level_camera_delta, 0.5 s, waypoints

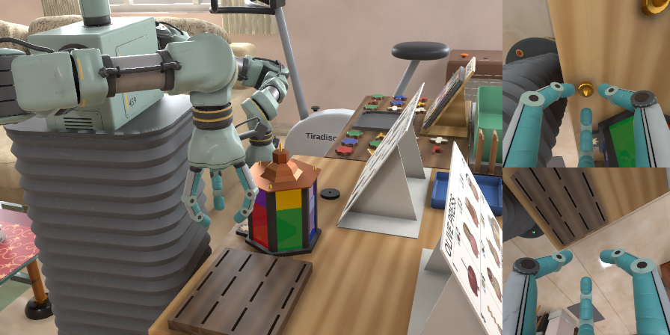R -71 393 734, 0 100 0, 15 0 -99, 44, tips 0 -30 147, 26 15 147, -26 15 147. L -1 614 1233, 0 100 0, 100 0 7, 38, tips 0 27 146, 23 -14 147, -23 -13 147. Base. Camera 1412, -2 40 92, 100 6 0

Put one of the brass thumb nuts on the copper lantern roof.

R500500500500500500501t500501500i500500500m500500500 L499527501500500500500t500501500i500500500m500500500 B500500500
